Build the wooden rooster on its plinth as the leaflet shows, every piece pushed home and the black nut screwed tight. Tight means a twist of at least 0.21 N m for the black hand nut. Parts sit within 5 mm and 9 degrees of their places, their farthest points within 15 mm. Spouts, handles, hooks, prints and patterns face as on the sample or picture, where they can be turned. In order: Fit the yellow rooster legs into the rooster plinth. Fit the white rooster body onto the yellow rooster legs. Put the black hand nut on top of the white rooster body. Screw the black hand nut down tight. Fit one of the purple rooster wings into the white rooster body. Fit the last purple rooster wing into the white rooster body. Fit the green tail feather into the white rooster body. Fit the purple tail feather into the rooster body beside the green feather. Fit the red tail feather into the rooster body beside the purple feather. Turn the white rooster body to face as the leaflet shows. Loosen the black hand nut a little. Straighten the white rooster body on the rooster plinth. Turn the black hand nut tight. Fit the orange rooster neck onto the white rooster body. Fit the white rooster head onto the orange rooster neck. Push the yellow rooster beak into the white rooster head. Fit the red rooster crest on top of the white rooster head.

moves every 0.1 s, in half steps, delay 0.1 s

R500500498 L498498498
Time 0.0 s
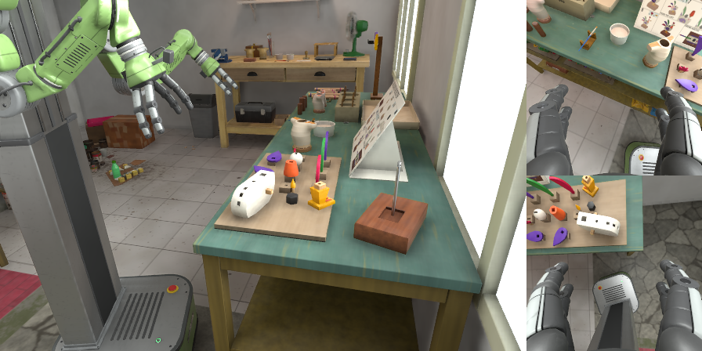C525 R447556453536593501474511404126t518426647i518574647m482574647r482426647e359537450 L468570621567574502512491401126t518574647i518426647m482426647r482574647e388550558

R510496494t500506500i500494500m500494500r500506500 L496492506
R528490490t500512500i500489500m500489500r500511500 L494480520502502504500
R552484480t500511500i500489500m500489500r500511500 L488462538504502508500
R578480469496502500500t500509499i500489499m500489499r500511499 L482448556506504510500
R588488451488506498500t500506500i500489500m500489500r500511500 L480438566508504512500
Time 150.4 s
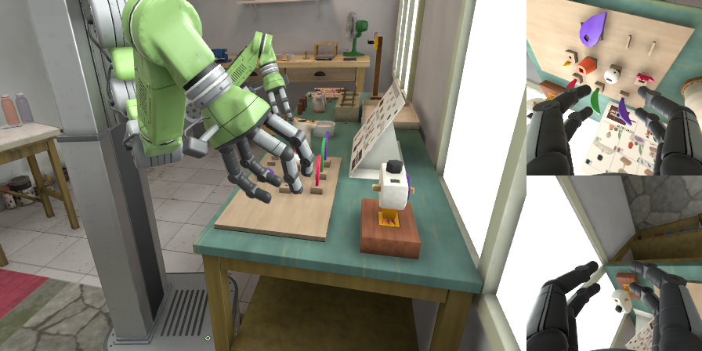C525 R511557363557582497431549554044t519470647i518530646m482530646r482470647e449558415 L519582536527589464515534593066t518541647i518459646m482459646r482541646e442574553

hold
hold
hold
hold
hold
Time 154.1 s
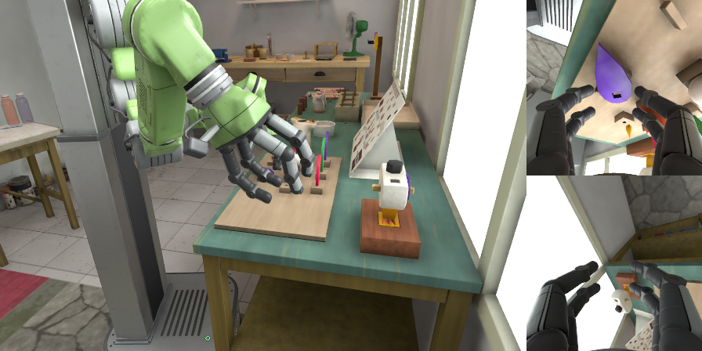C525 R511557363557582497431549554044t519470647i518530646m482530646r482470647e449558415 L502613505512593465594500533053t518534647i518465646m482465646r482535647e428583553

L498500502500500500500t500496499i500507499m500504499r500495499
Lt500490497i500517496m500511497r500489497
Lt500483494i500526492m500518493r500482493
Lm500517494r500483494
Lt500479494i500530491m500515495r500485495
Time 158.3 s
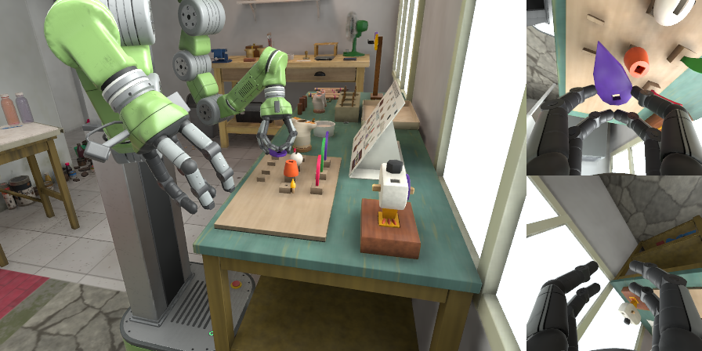C525 R485557356554582483447549569044t519470647i518530646m482530646r482470647e438558422 L512593495503593463600500508046t518530646i518468646m482493640r482507640e458577556

hold
hold
L506494492499502492500
L512490479501504485500
L516486470501508477500
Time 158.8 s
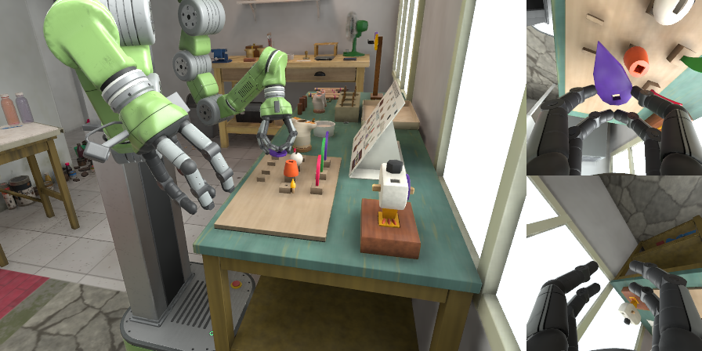C525 R485557356554582483447549569044t519470647i518530646m482530646r482470647e438558422 L513593494505593463600498508046t518530646i518468646m482493640r482507640e458577556

L519484462502508472500
L522480457500510468500
L523480455502510466500
L525482452501510464500
L526482452501510464500
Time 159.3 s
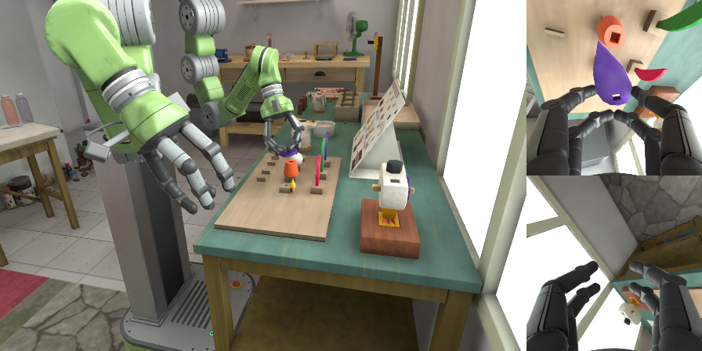C525 R485557356554582483447549569044t519470647i518530646m482530646r482470647e438558422 L519589483525590463596473500046t518530646i518468646m482493640r482507640e462580551

L526484452501512464500
L526488452501512464500
L525490452500510462500
L525492452500510462500
L526496452501510464500
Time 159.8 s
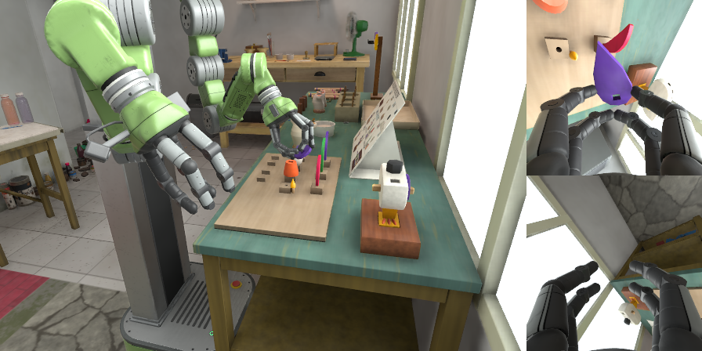C525 R485557356554582483447549569044t519470647i518530646m482530646r482470647e438558422 L527585470548579461583444490046t518530646i518468646m482493640r482507640e463582546

L527500453501510464500
L527502453501512464500
L527504453500512462500
L526506452500512462500
L526510452499510465500
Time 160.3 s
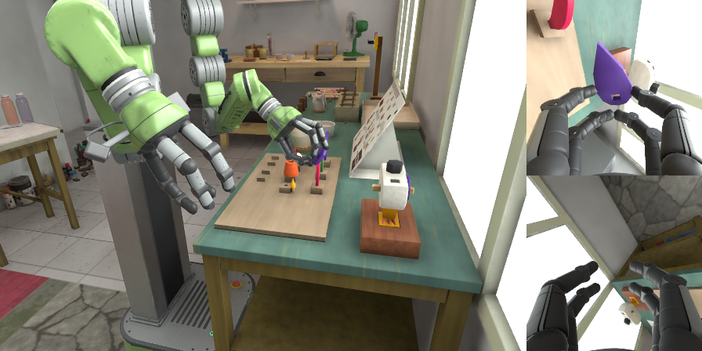C525 R485557356554582483447549569044t519470647i518530646m482530646r482470647e438558422 L535585456567560457559421481046t518530646i518468646m482493640r482507640e462583544

L527512453499510465500
L528516455501512464500
L529520453501512464500
L529522453501510464500
L528524455499510465500
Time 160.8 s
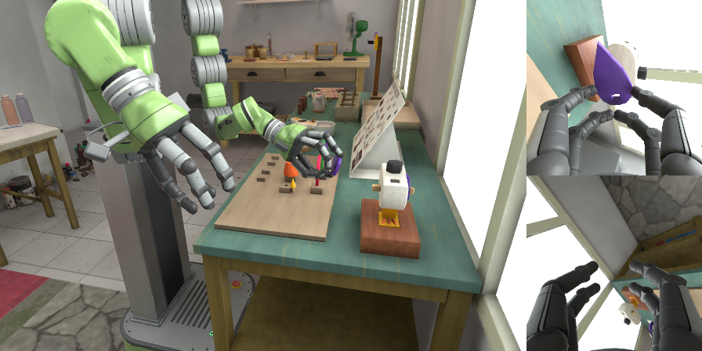C525 R485557356554582483447549569044t519470647i518530646m482530646r482470647e438558422 L543587443578537450529407476046t518530646i518468646m482493640r482507640e463584542

L528526457500510466500
L533526460501510470500
L536522463500508473500
L537518471500506481500
L534512481501504489500
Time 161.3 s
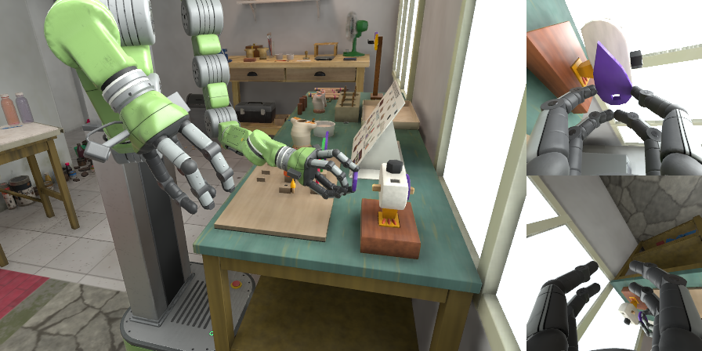C525 R485557356554582483447549569044t519470647i518530646m482530646r482470647e438558422 L551592431582514444499404474046t518530646i518468646m482493640r482507640e466583535

L521506493
L509502501499502498500
hold
hold
hold
